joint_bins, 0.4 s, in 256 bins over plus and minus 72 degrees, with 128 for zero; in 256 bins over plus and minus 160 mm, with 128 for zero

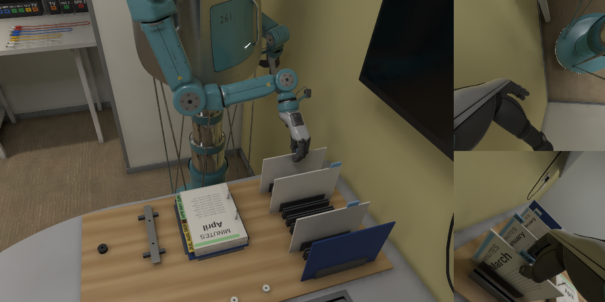R joints 17 -1 -50 90 -30 -94 80, 410 -50 901, 5 -3 -100, 83 -56 6, 8, tips 15 35 124, 21 58 126, 4 58 125. L joints -46 22 -4 133 1 -103 24, 15 319 888, -80 14 -59, -60 -29 74, 96, tips 15 12 123, 21 -106 124, 4 -106 125. Torso joints 456. Base. Camera 728 -795 1592, -47 59 -66, 77 63 2

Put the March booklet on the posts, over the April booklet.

128 128 128 128 128 128 128 0 128 133 127 128 122 127 129 125 128 128 128 128 128 128 128 128 255 128 128 128 128 128 128 128 128 128 128 128 128 128
